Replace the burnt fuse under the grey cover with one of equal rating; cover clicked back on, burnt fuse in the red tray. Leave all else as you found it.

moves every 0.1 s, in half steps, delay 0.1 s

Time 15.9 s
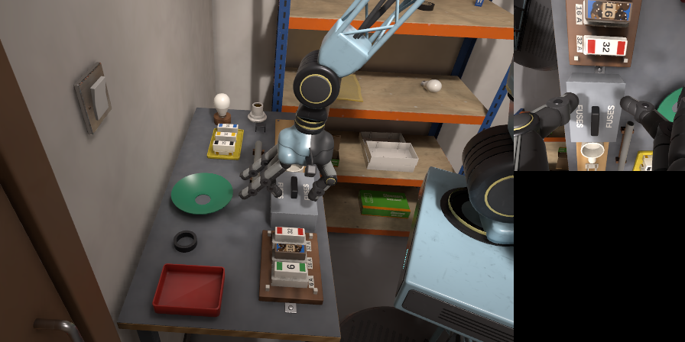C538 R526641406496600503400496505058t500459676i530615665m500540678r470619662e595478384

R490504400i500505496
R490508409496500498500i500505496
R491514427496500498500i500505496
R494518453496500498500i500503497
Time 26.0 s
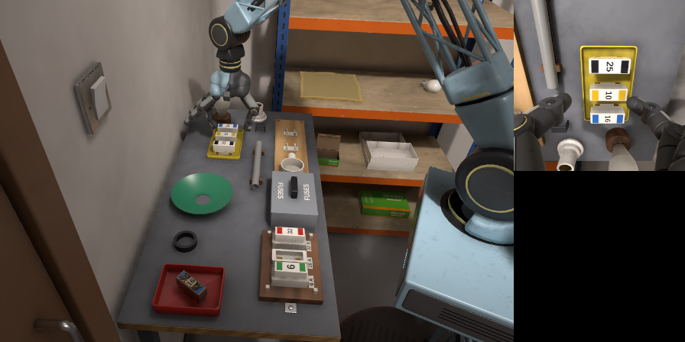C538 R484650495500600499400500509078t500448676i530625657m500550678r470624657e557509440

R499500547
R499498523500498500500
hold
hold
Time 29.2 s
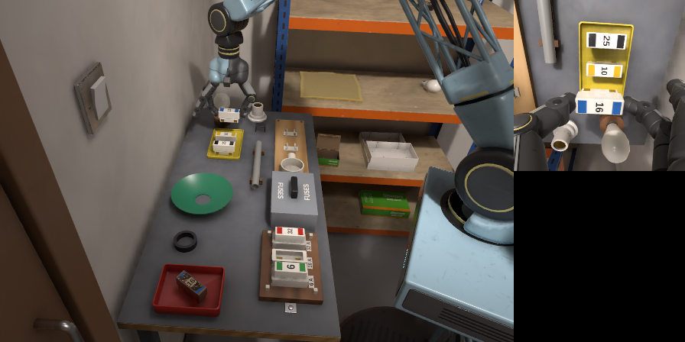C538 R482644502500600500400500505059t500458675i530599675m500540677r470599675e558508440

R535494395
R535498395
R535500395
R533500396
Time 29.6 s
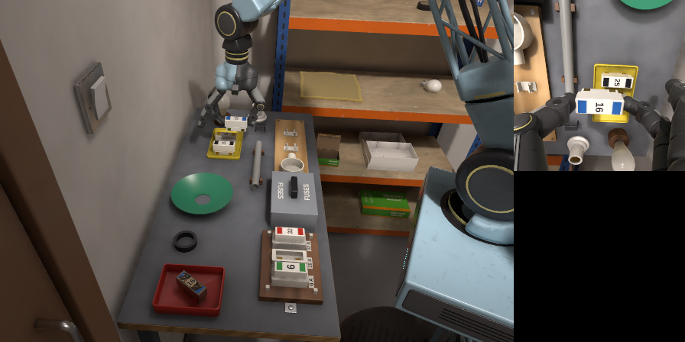C538 R489640479500600500400500505059t500458675i530597676m500540677r470598676e565498428

R535500395
R535498395500500500500
R535498395
R535500395
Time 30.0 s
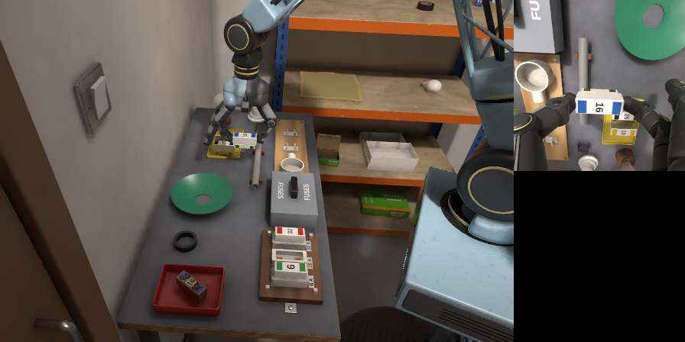C538 R495640460500600500400500505059t500458675i530597676m500540677r470597676e570491416

R533500396499500498500
R533500396
R535500395
R535500395
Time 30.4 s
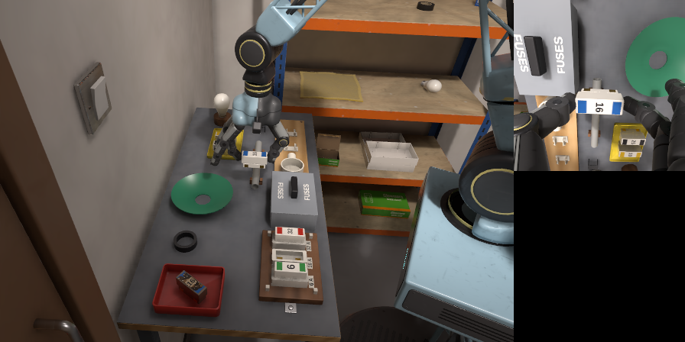C538 R502640439500600501400500505059t500458675i530597676m500540677r470597676e576486405

R535498395
R535498395
R535500395
R533500396
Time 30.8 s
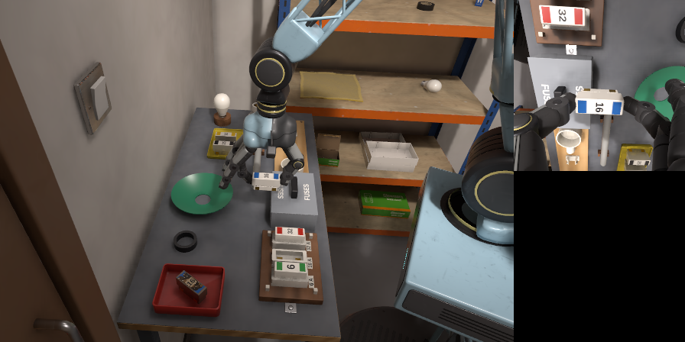C538 R510640414500600501400500505059t500458675i530597676m500540677r470597676e583482395

R532500394
R535500395
R534504398
R531512404
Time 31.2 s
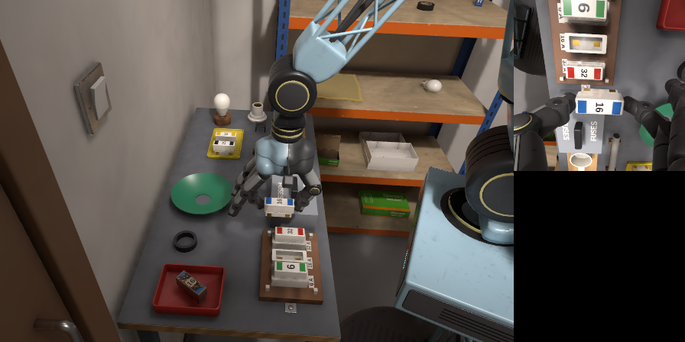C538 R517640393500600502400500505059t500458675i530597676m500540677r470597676e589480387

R523528427
R515542453
R506544478
R502536492
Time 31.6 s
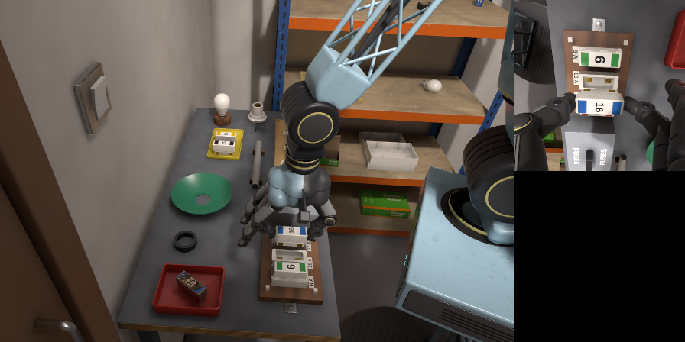C538 R522644378500600502400500505059t500458675i530597676m500540677r470597676e587480384

R500520500
R500508500
hold
hold
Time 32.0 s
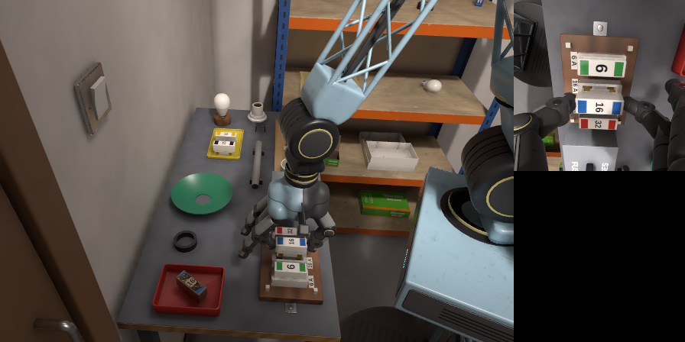C538 R523650376500600501400500505059t500458675i530597676m500540677r470597676e582481385

R500504500
R500510500
R500518500
R500522500
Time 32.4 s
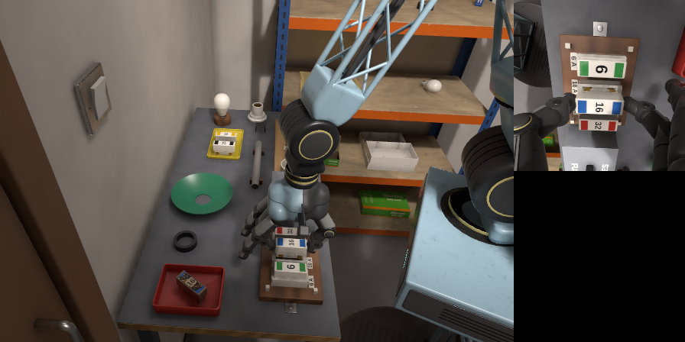C538 R523651376500600501400500505059t500458675i530597676m500540677r470597676e580482385

R500524500
R500524500
R501526502
R501530502
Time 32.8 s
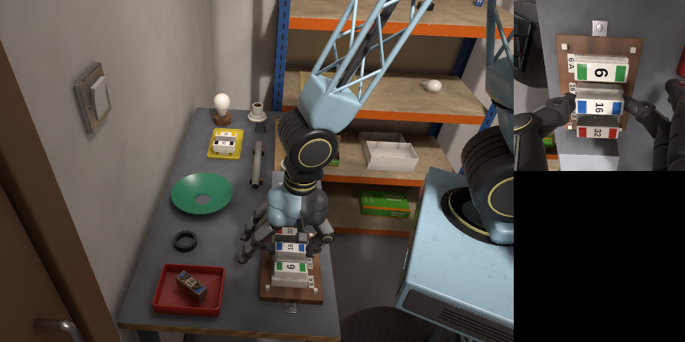C538 R522654376500600501400500505058t500458675i530597676m500540677r470597676e576483385

hold
R500522500
hold
hold
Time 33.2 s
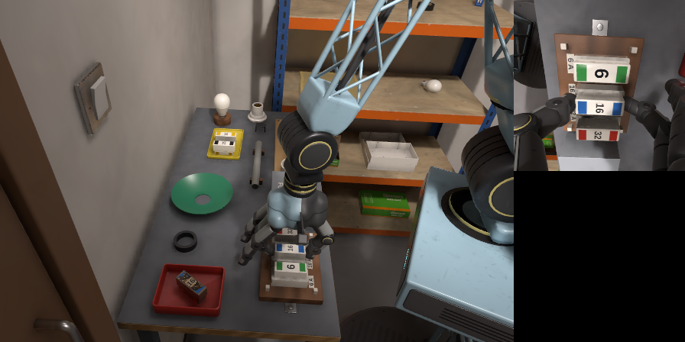C538 R523655376500600501400500505058t500459675i530597676m500540677r470597676e575483386

R500516500
R500508500
R500502500
R500498500
R500496500
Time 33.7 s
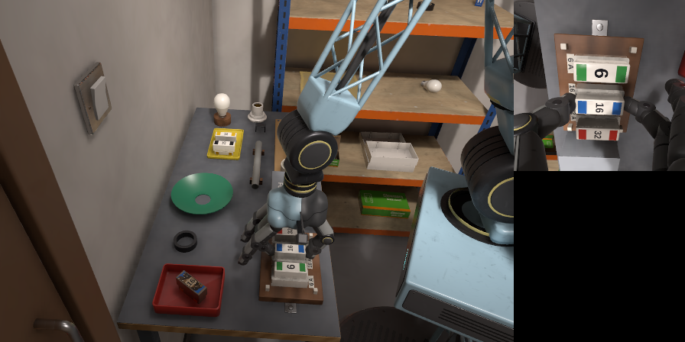C538 R522655376500600501400500505058t500458675i530597676m500540677r470597676e575483386

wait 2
R500498500t500518496m500472493
R500500500t500501500m500499500
R500502500t500499500m500500501
Rm500501500
Rt500499500
hold
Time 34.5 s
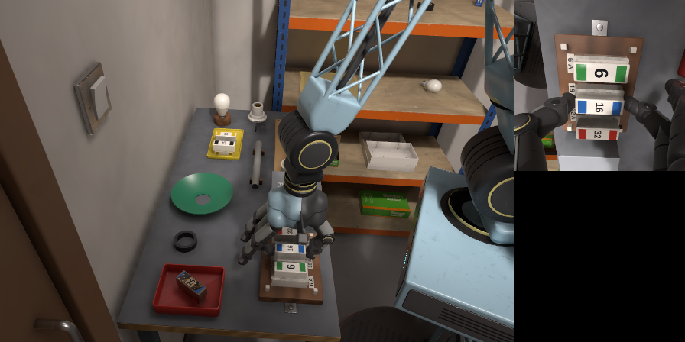C538 R522655376500600501400500505063t500456675i530597676m500543678r470597676e575483386

Rt500496500i500502499m500504500r500502499
Rt500493500i500514492m500507500r500514492
Rt500493500i500520487r500520487
Rt500496501i500519487m500503500r500519487
R501492502i500514490r500513490
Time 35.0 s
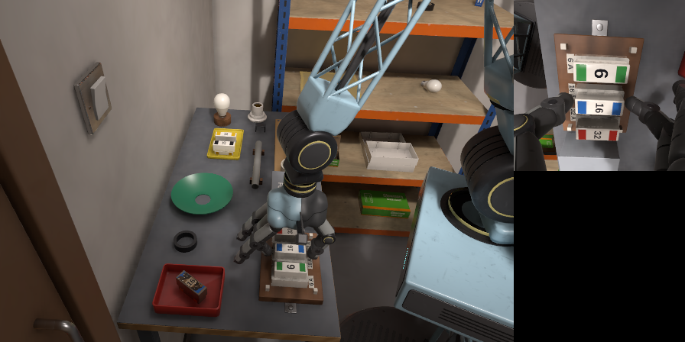C538 R522655376500600501400500505074t500450675i530609669m500548678r470609669e575483386

R501478502i500509493r500509493
R503456505t500504500i500506495m500496500r500506495
R503434514t500508500m500493500
R504430539t500511500m500490500
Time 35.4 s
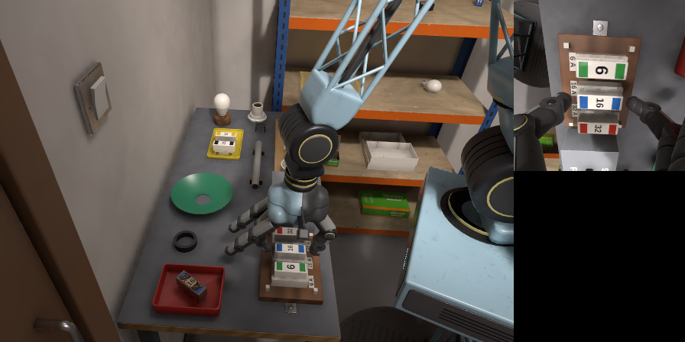C538 R523652376500600501400500505077t500449676i530623659m500549678r470623659e581482385

R508446571t500512500m500489500
R509470598t500512500m500489500
R511488609t500512500m500488500
R512498610t500512500m500488500
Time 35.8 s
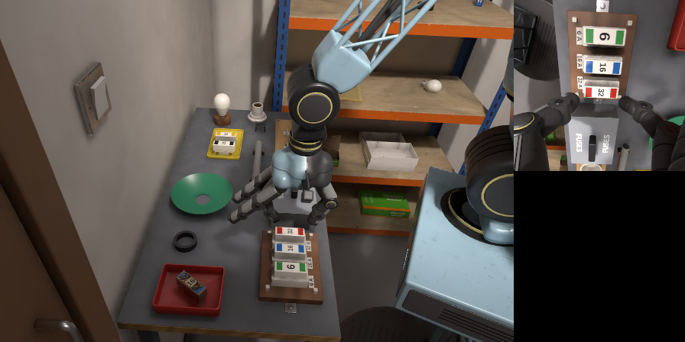C538 R524640389500600500400500505051t500462676i530625657m500536678r470623659e594479384

R514502609500500500500t500509498i500499501m500488497r500500499
R513500605t500501500i500500499m500500501r500502498
R511500597t500501500m500500501
R508500578t500507498i500499500m500490497r500503497
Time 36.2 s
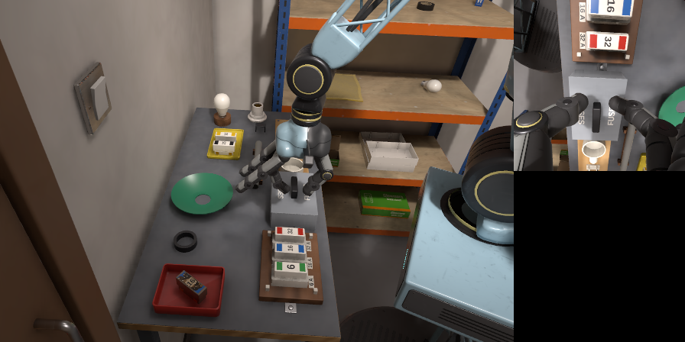C538 R527639411500600499400500505028t500472675i530624658m500524677r470620661e595479389

R506502556t500519493i500499501m500471488r500499500
R504500532t500500501i500505496m500500501r500504497
Ri500505496m500511504r500505496
R499500503i500505496r500505496
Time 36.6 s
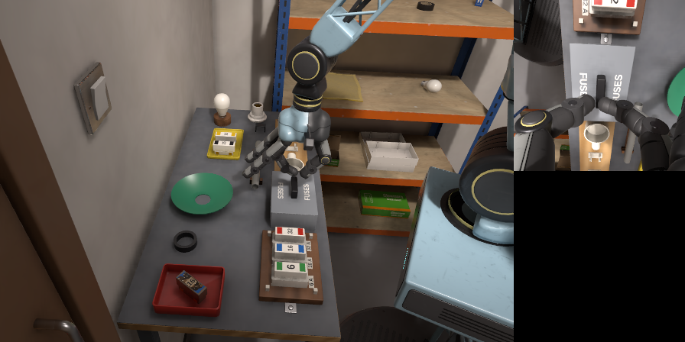C538 R528640424500600499400500505003t500482672i530620662m500508672r470618663e593479393

R500500500i500503497m500507502r500504496
hold
R500506500t500497500i500502498m500504501r500502498
R500518500t500496500i500504497m500504500r500504496
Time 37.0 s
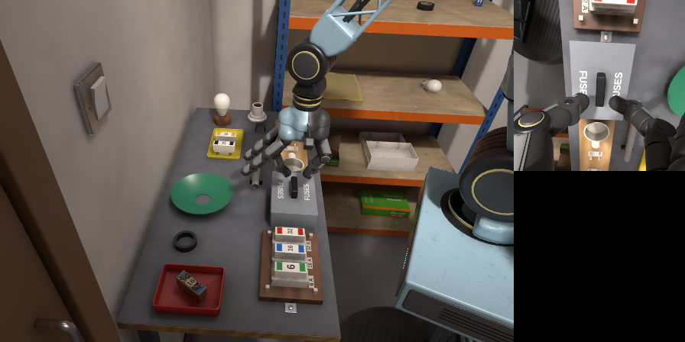C538 R528640424500600500400500505027t500474676i530623659m500524678r470622659e593479393

R498532501m500504500
R498542501i500502498
R500542500r500503497
R500534500
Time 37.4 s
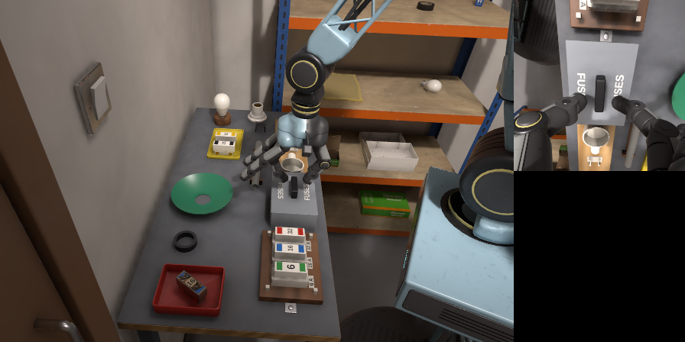C538 R528645424500600500400500505035t500470676i530625657m500528678r470622660e588481396

R502522499
Rr500503497
R500504500t500504500m500496500r500504496
Rt500506500m500495500r500504496
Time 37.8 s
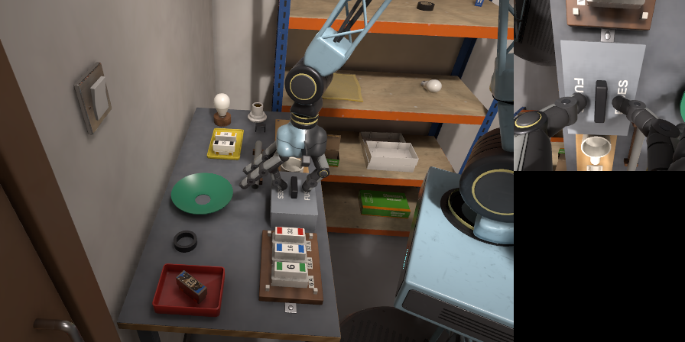C538 R528650424500600500400500505035t500470676i530625657m500529678r470621661e584482399

R500502500m500495500
R500502500t500506500m500495500
R500504500t500506500m500495500
Rt500506500m500495500
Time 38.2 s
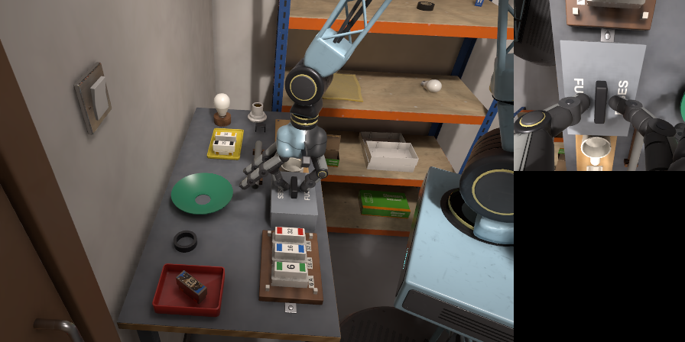C538 R528651424500600500400500505026t500475676i530625657m500524678r470620661e583483399

R500502500t500506500m500495500
Rt500506500m500495500
Rt500506500m500499500
Rt500506498i500499501m500489496r500504496
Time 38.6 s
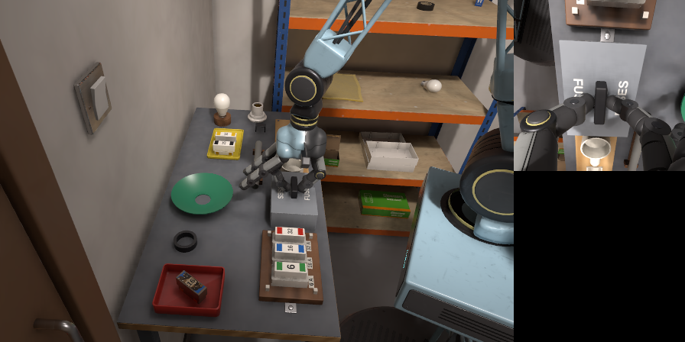C538 R528651424500600500400500505014t500482676i530625657m500519679r470620661e583483400

Rt500517492i500494505m500470486r500501499
R500494500t500527484i500493506m500455472r500498502
R500478500t500530482i500493506m500452469r500495504
R500454500t500531482i500492506m500452469r500494505
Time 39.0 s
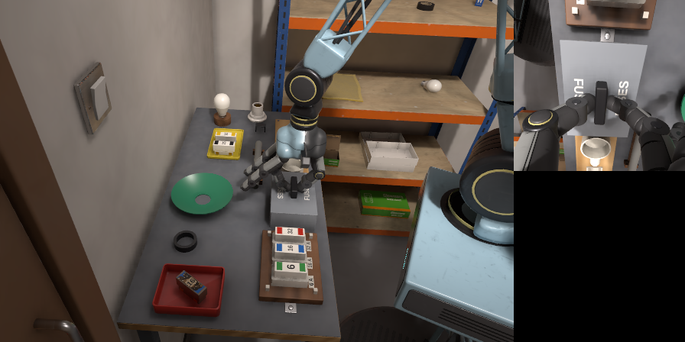C538 R528651424500600500400500505010t500484676i530622659m500517678r470618663e583483400

R501432497i500492506r500493505
R500420484i500492506
R498416460t500530483i500492505r500497502
R494432432500500500500i500492505
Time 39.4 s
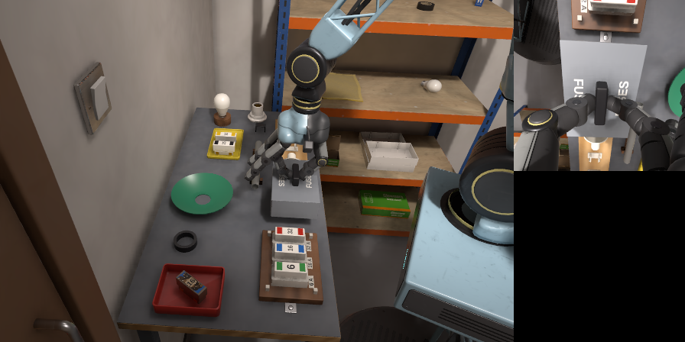C538 R528639423500600500400500505009t500485675i530612667m500517678r470608670e594479392

R493458410499500503500
R493484398i500494503
R493496394
R492500392i500495502r500502499
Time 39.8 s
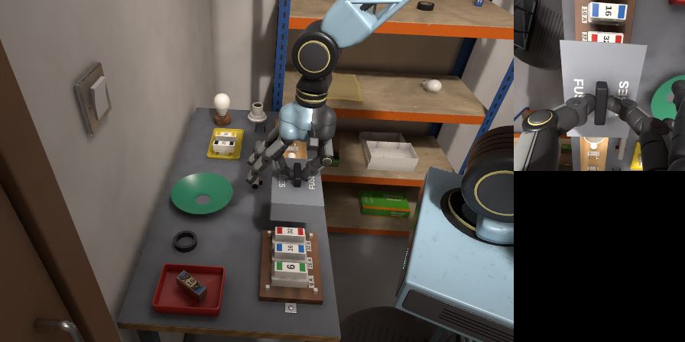C538 R527629406498600501400498505009t500485675i530603673m500517678r470606671e605477382

R490502393498500501500i500495502
R491510399i500495502
R494520412
R496536436
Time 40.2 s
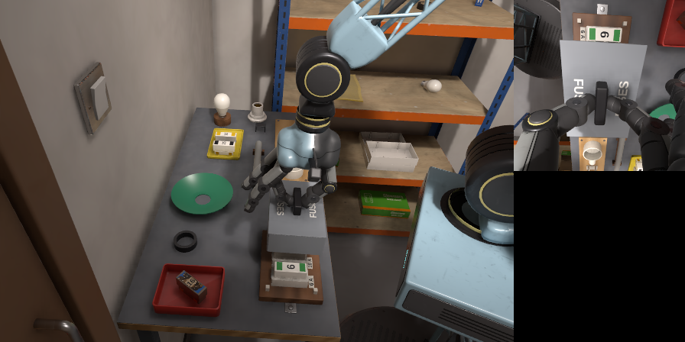C538 R525630385498600501400498505009t500485675i530597675m500517678r470608671e607477379

R496550465
R499554489498500501500
R499544498
R500528500
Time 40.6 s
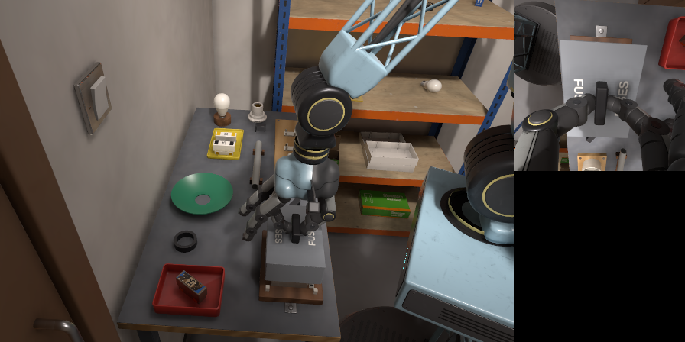C538 R524637376498600501400498505009t500485675i530595676m500517678r470608670e597478381

hold
hold
hold
hold
